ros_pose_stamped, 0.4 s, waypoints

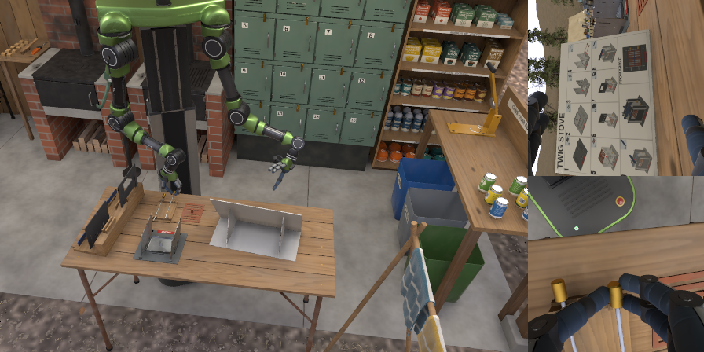R 255 -74 57, 7 16 -98, 42 89 17, 8, tips 0 -13 144, 12 11 146, -12 12 146. L 413 420 159, 53 -81 -24, -14 20 -97, 126, tips 0 75 145, 12 -74 147, -12 -74 147. Base. Camera 1963 -233 1565, -72 28 -64, 33 94 4
right_pose: {position: {x: 0.2546, y: -0.0739, z: 0.0567}, orientation: {x: 0.216, y: 0.973, z: 0.085, w: 0.019}}
right_gripper: {position: 0.0075}
right_thumb: {thumb_x: 0.0000, thumb_y: -0.0130, thumb_z: 0.1437}
right_index: {index_x: 0.0115, index_y: 0.0114, index_z: 0.1459}
right_middle: {middle_x: -0.0115, middle_y: 0.0119, middle_z: 0.1463}
left_pose: {position: {x: 0.4131, y: 0.4202, z: 0.1588}, orientation: {x: -0.225, y: 0.756, z: -0.590, w: 0.173}}
left_gripper: {position: 0.1261}
left_thumb: {thumb_x: 0.0000, thumb_y: 0.0752, thumb_z: 0.1454}
left_index: {index_x: 0.0115, index_y: -0.0741, index_z: 0.1465}
left_middle: {middle_x: -0.0115, middle_y: -0.0741, middle_z: 0.1465}
base: {forward: 0.0000, left: 0.0000, turn_left: 0.000}

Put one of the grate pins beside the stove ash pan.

right_pose: {position: {x: 0.2967, y: -0.1468, z: 0.1344}, orientation: {x: 0.020, y: 0.999, z: 0.016, w: -0.024}}
right_gripper: {position: 0.0000}
right_thumb: {thumb_x: 0.0000, thumb_y: 0.0082, thumb_z: 0.1322}
right_index: {index_x: 0.0115, index_y: -0.0080, index_z: 0.1374}
right_middle: {middle_x: -0.0115, middle_y: -0.0066, middle_z: 0.1375}
left_pose: {position: {x: 0.4131, y: 0.4203, z: 0.1588}, orientation: {x: -0.225, y: 0.756, z: -0.590, w: 0.173}}
base: {forward: -0.0001, left: 0.0000, turn_left: 0.000}
